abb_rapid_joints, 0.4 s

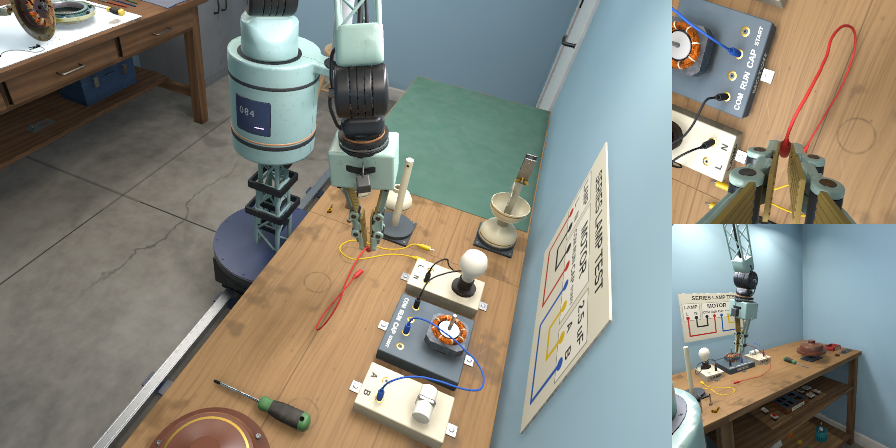R joints -42 43 109 22 27 10, 550 540 171, -9 15 -98, 20 -97 -17, 11. Torso joints 227. Base. Camera 1270 712 840, -71 -25 -66, -40 91 10
MoveAbsJ [-41.6,43.1,109.2,22.2,27.4,10.1], vmax, fine, tool0;
g_MoveTo 10.7;
Set_torso [227.1];
Set_base [0.0,0.0,0.0];

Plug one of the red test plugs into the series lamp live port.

MoveAbsJ [-49.1,39.3,118.8,-1.2,9.2,8.6], vmax, fine, tool0;
g_MoveTo 0.0;
Set_base [-0.1,0.1,0.0];
